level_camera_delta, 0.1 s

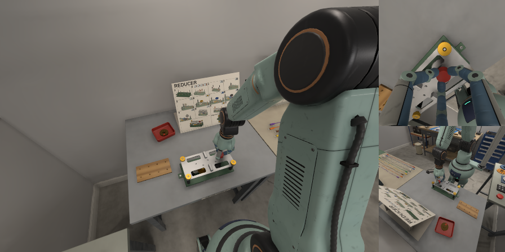R 152 622 363, 0 100 0, 53 0 -85, 22, tips 0 -15 144, 17 11 145, -19 10 145. Base. Camera 715, 0 76 65, 100 0 0

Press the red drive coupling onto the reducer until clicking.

R500500500500500500490t500499500i501500500m499500500 B500500500
